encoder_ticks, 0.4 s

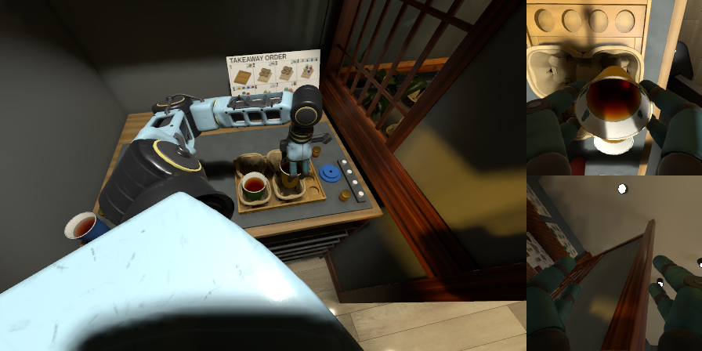R joints 7 -9 17 131 140 -52 -45, 369 -227 1410, 10 33 94, 4 -94 33, 85, tips 18 -50 131, 19 50 131, -19 50 131, -19 -50 131. L joints 37 65 -39 124 73 -101 109, 392 273 1011, 0 0 -100, -49 -87 0, 54, tips 19 34 131, 19 -37 131, -19 -39 131, -19 37 131. Torso joints 788. Base. Head 51 55. Camera 98 57 1477, 36 44 -82, 78 -63 0
2131,1949,2241,3539,3640,1455,1532,85,18,-50,131,19,50,131,-19,50,131,-19,-50,131,2467,2782,1599,3454,2878,897,3285,54,19,34,131,19,-37,131,-19,-39,131,-19,37,131,788,0,0,2048,2629,2675

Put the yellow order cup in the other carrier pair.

2131,1949,2241,3539,3640,1455,1532,85,18,-50,131,19,51,131,-19,50,131,-19,-50,131,2432,2785,1580,3446,2843,939,3277,40,19,23,129,19,-21,130,-19,-21,129,-19,20,128,788,0,0,2048,2629,2675
